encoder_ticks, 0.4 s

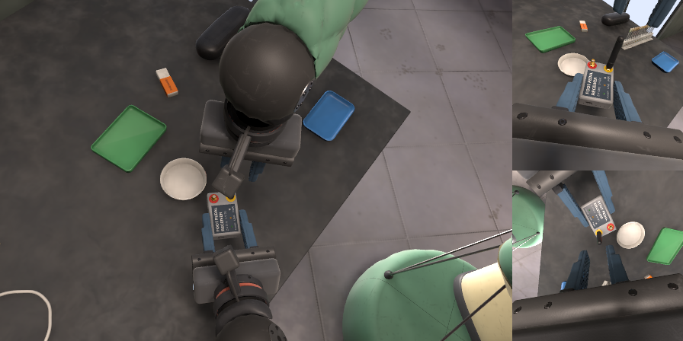R joints -31 137 35 115 123 -70 155, 676 -280 179, 1 0 -100, 95 -32 1, 26. L joints 94 24 -98 104 -51 22 -41, 698 -239 89, -7 -91 -41, -100 7 0, 44. Torso joints 460. Camera 785 -43 700, -22 -40 -89, -96 22 14
1694,3604,2451,3358,3452,1256,3806,26,3114,2327,938,3236,1466,2299,1578,44,460

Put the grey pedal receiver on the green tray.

1747,3527,2469,3393,3439,1174,3636,26,3054,2245,1016,3104,1503,2421,1485,34,461
